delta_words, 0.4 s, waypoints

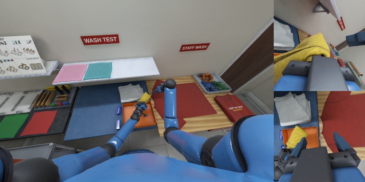R 201 653 504, -9 91 42, 97 -1 23, 94. L 82 745 488, 44 5 90, 74 -58 -33, 8. Base. Head -6 52. Camera 1761, 0 79 62, 100 0 0

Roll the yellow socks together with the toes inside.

R left 58 down 7 near 1 tipnear 5 cw 15 tipright 3 L down 5 away 1 tipleft 1 close 8 B500500500 E500500
